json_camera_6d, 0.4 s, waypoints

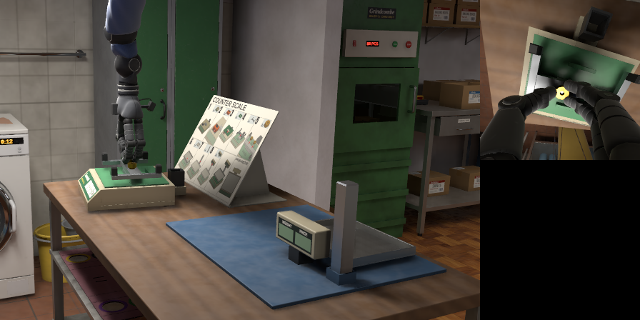R -325 -13 1790, -4 98 21, 53 20 -82, 12, tips 0 -17 176, 15 16 177, -15 18 177. Base. Camera 493, 3 -98 -21
{"arm": {"position": [-0.325, -0.013, 1.790], "rotation": [0.847, -0.078, 0.526, 0.530, 0.197, -0.825], "gripper": 0.012, "thumb": [0.000, -0.017, 0.176], "index": [0.015, 0.016, 0.177], "middle": [-0.015, 0.018, 0.177]}, "base": [0.000, 0.000, 0.000]}

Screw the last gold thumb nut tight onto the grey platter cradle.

{"arm": {"position": [-0.321, -0.013, 1.789], "rotation": [0.953, 0.098, -0.285, -0.299, 0.185, -0.936], "gripper": 0.000, "thumb": [0.000, -0.004, 0.171], "index": [0.015, 0.008, 0.174], "middle": [-0.015, 0.009, 0.174]}, "base": [0.000, 0.000, 0.000]}
